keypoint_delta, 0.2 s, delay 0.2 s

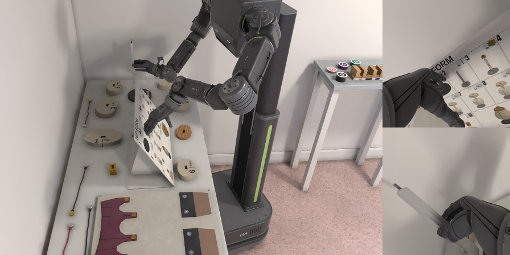R -264 922 1748, -99 -4 -11, -11 13 98, 17, tips 12 24 104, 18 53 105, 4 54 105, -10 53 103, -23 50 92. L -95 889 1162, 0 100 0, 93 0 36, 81, tips 13 10 103, 18 -89 104, 3 -90 105, -11 -90 102, -24 -88 86. Base. Camera 1124, 2 60 80, 100 -4 0

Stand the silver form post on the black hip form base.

R523534512503502498503492469t501518495i499490497m499496498r500495498l500500500 L500500500 B500500500
